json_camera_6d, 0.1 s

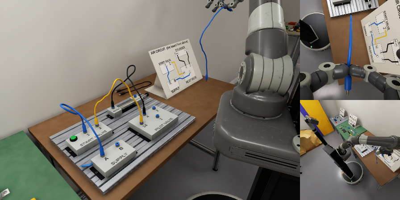R 391 -475 1017, -30 91 28, -54 -41 74, 0, tips 0 -14 158, 30 95 176, 0 7 161, -30 95 176. Base. Camera 590, -1 -87 -50
{"arm": {"position": [0.391, -0.475, 1.017], "rotation": [-0.787, -0.071, -0.613, -0.538, -0.408, 0.738], "gripper": 0.000, "thumb": [0.000, -0.014, 0.158], "index": [0.030, 0.095, 0.176], "middle": [0.000, 0.007, 0.161], "ring": [-0.030, 0.095, 0.176]}, "base": [0.000, 0.000, 0.000]}

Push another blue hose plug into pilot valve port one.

{"arm": {"position": [0.390, -0.475, 1.017], "rotation": [-0.787, -0.072, -0.613, -0.537, -0.409, 0.738], "gripper": 0.000, "thumb": [0.000, 0.001, 0.149], "index": [0.030, 0.095, 0.176], "middle": [0.000, -0.017, 0.144], "ring": [-0.030, 0.095, 0.176]}, "base": [-0.009, 0.000, 0.000]}
